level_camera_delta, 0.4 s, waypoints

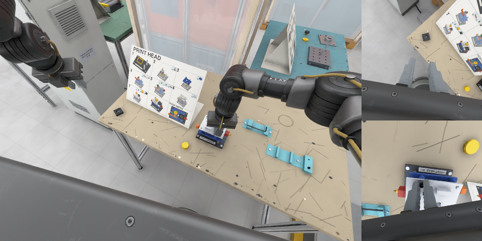R 161 616 365, 0 100 0, -99 0 11, 9. L -353 384 418, -6 92 38, 99 0 15, 27. Base. Head 14 55. Camera 1579, 0 82 57, 100 0 0

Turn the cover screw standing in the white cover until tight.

R500500500500504500510 L500500500 B500500500
